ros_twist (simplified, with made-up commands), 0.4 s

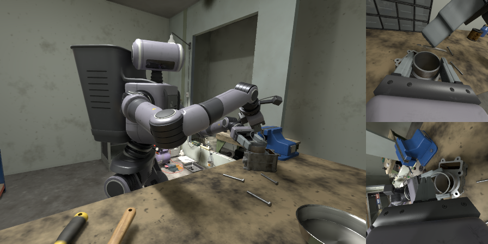R 531 -156 160, 37 65 -66, 28 -76 -59, 1. L 532 -162 93, 45 -86 -26, -89 -46 0, 66. Camera 361 -907 297, -17 97 -17, 98 18 3

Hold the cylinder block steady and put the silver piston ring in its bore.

right_twist: {linear: {x: 0.003, y: 0.009, z: -0.009}, angular: {x: 0.05, y: -0.01, z: 0.07}}
right_gripper: {position: 0.003}
left_twist: {linear: {x: 0.000, y: 0.000, z: 0.000}, angular: {x: 0.00, y: 0.00, z: 0.00}}
left_gripper: {position: 0.056}
